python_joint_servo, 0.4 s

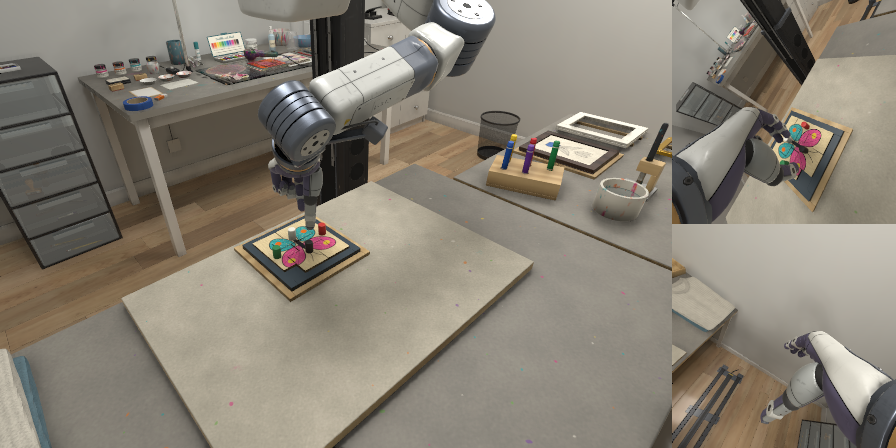R joints 107 11 -71 87 -111 103 -111, 558 29 578, 0 0 -100, 100 0 0, 96, tips 15 -12 123, 21 106 124, 4 106 125, -13 107 122, -28 104 102. L joints 9 63 -16 83 96 -101 -120, 364 456 139, 1 0 -100, 53 85 0, 41, tips 15 -19 125, 23 -74 126, 6 -74 125, -10 -40 64, -21 -39 59. Torso joints 840. Camera 702 919 509, -54 -62 -57, -75 66 -2
right.servo_j([1.862, 0.198, -1.233, 1.512, -1.942, 1.799, -1.930])
right.gripper.move(0.096)
right.move_thumb(0.015, -0.012, 0.123)
right.move_index(0.021, 0.106, 0.124)
right.move_middle(0.004, 0.106, 0.125)
right.move_ring(-0.013, 0.107, 0.122)
right.move_little(-0.028, 0.104, 0.102)
left.servo_j([0.161, 1.102, -0.280, 1.456, 1.674, -1.757, -2.098])
left.gripper.move(0.041)
left.move_thumb(0.015, -0.019, 0.125)
left.move_index(0.023, -0.074, 0.126)
left.move_middle(0.006, -0.074, 0.125)
left.move_ring(-0.010, -0.040, 0.064)
left.move_little(-0.021, -0.039, 0.059)
torso.move(0.840)

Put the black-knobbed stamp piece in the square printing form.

right.servo_j([1.865, 0.197, -1.232, 1.510, -1.941, 1.800, -1.931])
left.servo_j([0.275, 1.155, -0.340, 1.407, 1.725, -1.816, -2.107])
left.move_thumb(0.015, -0.018, 0.125)
left.move_index(0.023, -0.075, 0.125)
left.move_middle(0.006, -0.075, 0.125)
left.move_ring(-0.010, -0.040, 0.066)
left.move_little(-0.021, -0.039, 0.060)
torso.move(0.839)
